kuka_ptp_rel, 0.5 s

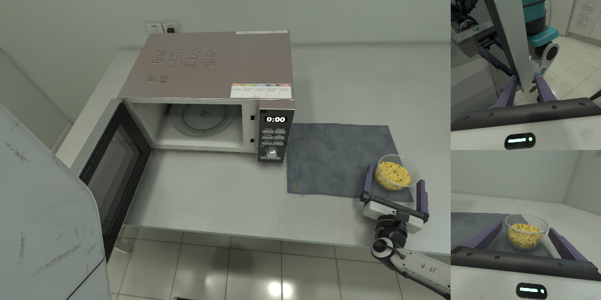R joints 63 68 -120 89 -43 -63 -31, 554 -542 48, 93 -35 -13, -35 -94 0, 128. L joints 89 85 -121 86 -38 94 -131, 244 368 102, -41 -76 -50, -88 48 0, 48. Torso joints 336. Camera 164 -118 741, 55 13 -83, 11 -99 -9

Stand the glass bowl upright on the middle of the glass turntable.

R: PTP_REL {A1 -0.06, A2 -1.85, A3 0.70, A4 -3.72, A5 0.29, A6 1.98, A7 1.10}
R: GRIP(102.0)
